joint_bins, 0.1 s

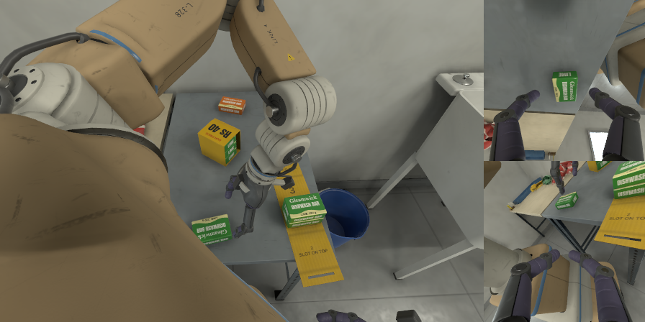R joints 30 26 -51 102 -71 6 151, 200 4 863, -38 81 -45, 83 9 -54, 13, tips 0 -15 146, 0 14 147. L joints 104 28 -124 132 -68 11 -106, 194 269 883, -33 15 -93, -40 -91 -1, 80, tips 0 48 146, 0 -49 147. Torso joints 513. Base. Head 53 51. Camera 65 61 1376, 37 50 -78, 80 -60 0

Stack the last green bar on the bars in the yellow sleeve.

128 128 128 128 128 128 128 26 128 128 128 128 128 128 127 133 126 136 128 123 131 163 128 128 128 128 128 128 128 128 128 128 128 128
